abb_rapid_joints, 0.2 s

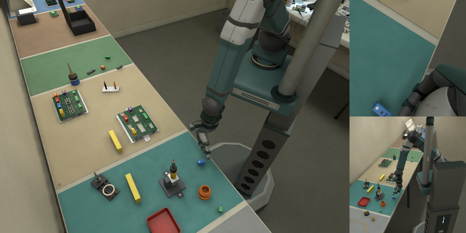R joints -79 40 126 14 121, 114 399 58, -45 40 -80, 60 -53 -60, 18, tips 20 5 125, 20 37 109, 5 40 64. Torso joints 756. Base. Camera -47 902 849, 35 -57 -75, -85 -53 1
MoveAbsJ [-79.3,39.7,125.7,14.3,121.0], vmax, fine, tool0;
g_MoveTo 18.5;
Set_thumb [19.9,5.0,124.9];
Set_index [20.1,36.6,109.4];
Set_middle [5.1,40.3,64.1];
Set_torso [756.2];
Set_base [0.0,0.0,0.0];

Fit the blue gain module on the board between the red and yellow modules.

MoveAbsJ [-78.9,42.4,123.7,13.7,120.1], vmax, fine, tool0;
g_MoveTo 19.8;
Set_thumb [18.9,3.0,124.9];
Set_index [20.2,36.6,109.5];
Set_middle [5.1,40.3,64.0];
